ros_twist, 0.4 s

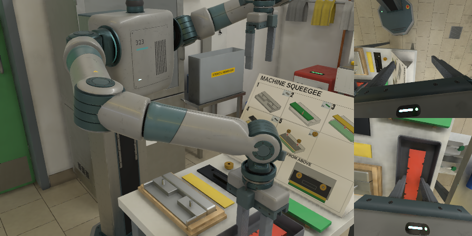R 734 -295 18, 0 0 -100, 98 -20 0, 47. L 452 205 296, 0 0 -100, 0 100 0, 128. Base. Camera 1005 -836 579, -62 68 -39, 75 67 -2

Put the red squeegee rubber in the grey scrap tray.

right_twist: {linear: {x: 0.000, y: 0.000, z: -0.001}, angular: {x: 0.00, y: 0.00, z: 0.00}}
right_gripper: {position: 0.062}
left_twist: {linear: {x: 0.000, y: 0.000, z: 0.000}, angular: {x: 0.00, y: 0.00, z: 0.00}}
left_gripper: {position: 0.128}
cmd_vel: {linear: {x: 0.000, y: 0.000}, angular: {z: 0.000}}
